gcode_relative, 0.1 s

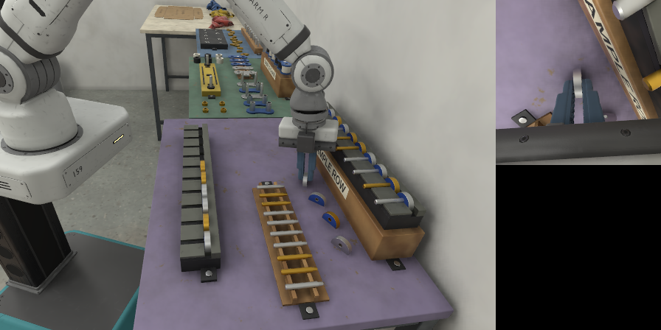R 668 59 23, 13 -1 -99, 99 -4 13, 9. Camera 653 -493 404, -17 81 -57, 97 25 7

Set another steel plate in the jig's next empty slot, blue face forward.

G91 G1 X0.0 Y0.0 Z0.0 A0.0 B0.0 C0.0 S0.0
